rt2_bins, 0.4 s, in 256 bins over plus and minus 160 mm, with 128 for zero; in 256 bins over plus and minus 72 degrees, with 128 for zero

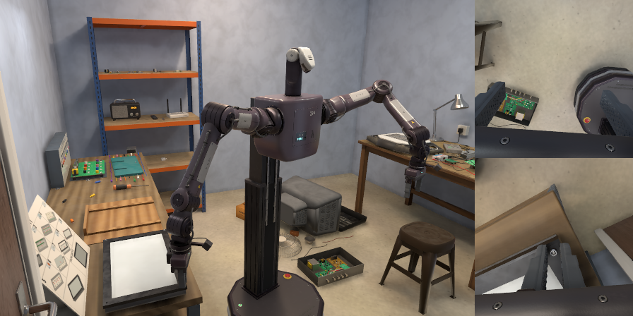R 203 -682 812, 0 0 -100, 74 -67 0, 14. L 439 455 897, 0 0 -100, 0 -100 0, 110. Base. Camera 1034 -1161 1525, -73 62 -29, 65 76 0

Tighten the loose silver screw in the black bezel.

0 127 128 128 128 128 166 254 128 128 128 128 128 128 0 128 128 128
